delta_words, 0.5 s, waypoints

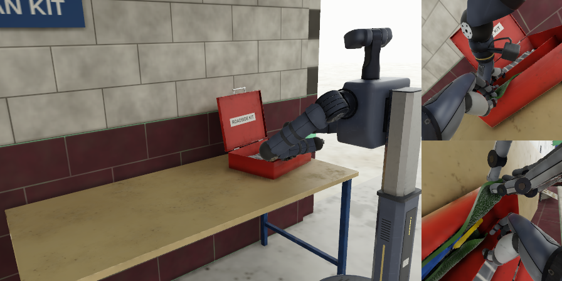R 313 629 1897, -30 78 55, -59 30 -75, 22, tips 15 21 124, 15 72 126, 6 43 74, -10 40 66, -21 39 60. L 395 591 1786, -31 88 37, 57 48 -67, 0, tips 16 -45 122, 20 -58 125, 4 -56 124, -13 -53 122, -28 -54 109. Base. Camera 697, -1 25 97, 100 4 0

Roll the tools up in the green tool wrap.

R left 2 down 14 near 4 tipaway 1 ccw 7 close 10t500504499i500494499m500500500r500500500l500500500 L right 0t501491496i500509497m500502499r500499500l500500500 B500500500
